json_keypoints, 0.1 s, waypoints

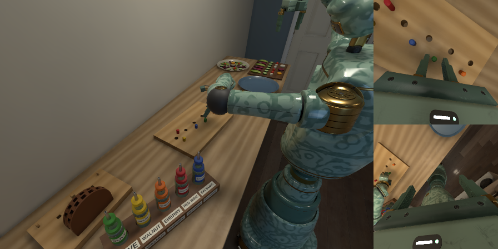R 310 -302 461, 0 0 -100, -56 -83 0, 110. L 537 74 82, 39 12 -91, 28 -96 0, 32. Base. Camera 131 814 653, 47 -64 -61, -82 -58 -2
{"right": {"points": [309.6, -302.6, 581.4, 346.1, -248.5, 461.6, 273.3, -356.2, 461.2]}, "left": {"points": [489.5, 59.8, 191.1, 544.1, 48.7, 81.7, 529.7, 98.8, 81.8]}, "base": [0.0, 0.0, 0.000]}

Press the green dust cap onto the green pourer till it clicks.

{"right": {"points": [310.0, -303.1, 580.7, 345.1, -248.1, 460.9, 273.3, -356.5, 460.6]}, "left": {"points": [489.6, 60.4, 187.8, 544.2, 49.2, 78.4, 529.8, 99.3, 78.5]}, "base": [0.4, -0.5, 0.000]}
